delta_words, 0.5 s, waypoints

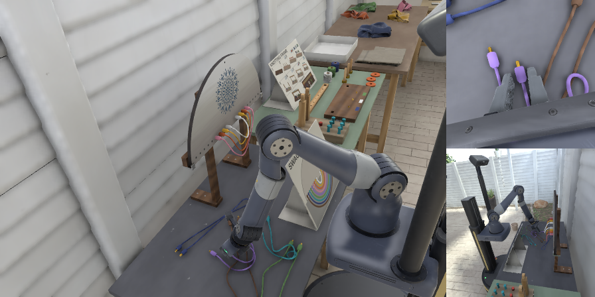R -85 1013 804, -37 86 35, 69 0 72, 23. Base. Camera 1040, -6 57 82, 99 10 0

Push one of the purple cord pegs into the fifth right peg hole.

R left 2 down 9 away 2 tipaway 0 B500500500
